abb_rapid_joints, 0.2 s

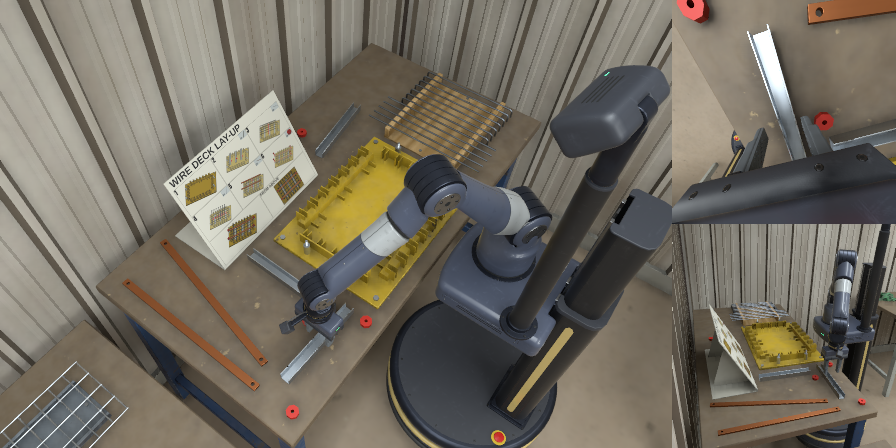R joints -61 52 75 -1 53 -27, 313 454 902, 0 -1 -100, 100 -4 0, 50. Torso joints 551. Base. Camera -86 917 2220, 35 -46 -81, -80 -60 0
MoveAbsJ [-61.0,52.2,74.8,-0.5,53.2,-26.5], vmax, fine, tool0;
g_MoveTo 49.7;
Set_torso [550.7];
Set_base [0.0,0.0,0.0];

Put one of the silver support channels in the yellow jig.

MoveAbsJ [-60.6,54.2,74.4,0.0,51.4,-27.3], vmax, fine, tool0;
Set_base [0.1,0.0,0.0];
